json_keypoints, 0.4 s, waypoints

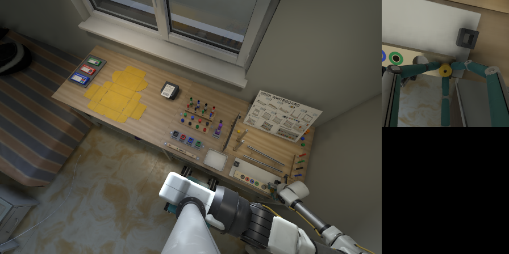R 261 -470 48, 1 0 -100, -33 -94 0, 25, tips 0 -19 199, 15 11 200, -16 10 199. Base. Camera 24 12 1255, 33 16 -93, 42 -91 -1
{"arm": {"points": [260.5, -470.1, 168.1, 268.6, -448.6, 48.2, 253.8, -491.0, 48.0], "thumb": [0.0, -19.2, 199.0], "index": [15.3, 10.5, 199.5], "middle": [-16.2, 9.6, 199.4]}, "base": [0.0, 0.0, 0.000]}

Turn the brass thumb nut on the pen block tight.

{"arm": {"points": [261.0, -469.9, 167.9, 247.2, -449.4, 47.9, 275.7, -489.8, 47.9], "thumb": [0.0, -21.1, 199.0], "index": [17.6, 11.5, 199.3], "middle": [-16.7, 10.4, 198.9]}, "base": [0.0, 0.4, 0.000]}
